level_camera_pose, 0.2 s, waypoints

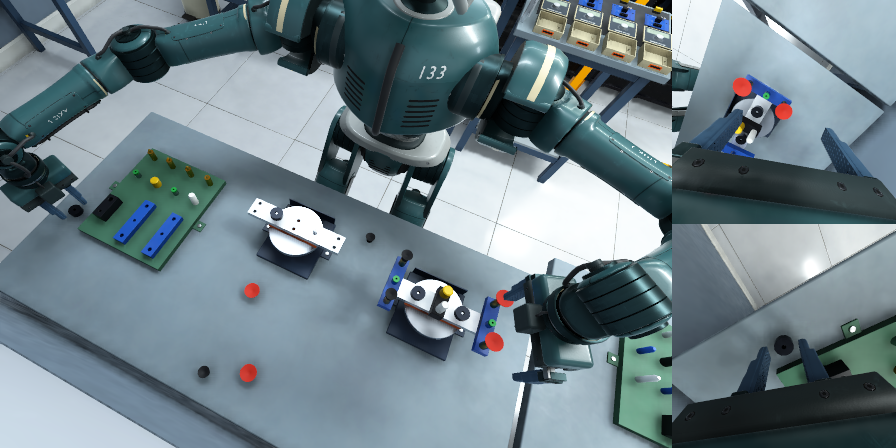R -562 724 401, 1 100 1, 65 -1 76, 40. L 310 541 97, 1 100 1, -11 1 -99, 110. Base. Camera 757, 5 89 46, 100 -6 0
R360681350501600501565499576040 L578635274501600501489501401110 B500500500

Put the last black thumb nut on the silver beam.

R360683350
